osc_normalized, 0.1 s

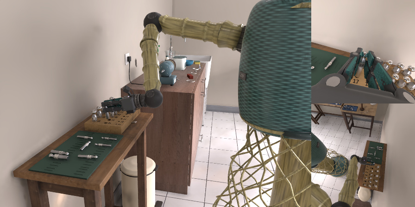R 751 -214 126, 92 -31 -23, -32 -95 0, 17. Camera 631 942 510, -9 -95 -31, -100 9 0

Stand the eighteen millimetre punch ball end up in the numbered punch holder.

[-0.019, -0.068, -0.028, -0.020, -0.072, -0.002, 1.00]
